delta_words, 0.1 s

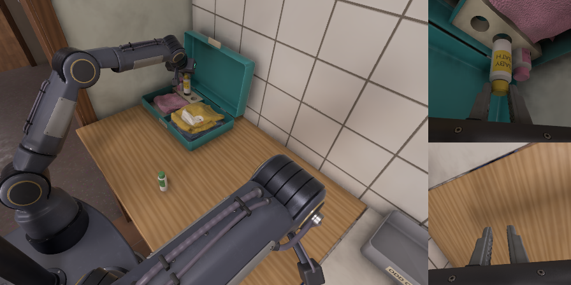R 128 459 211, 16 97 21, -90 23 -38, 20. L -102 535 945, 12 77 62, -98 0 19, 22. Base. Camera 670, 2 71 71, 100 -3 0

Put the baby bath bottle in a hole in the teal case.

R right 0 L right 1 down 3 close 4 B500500500
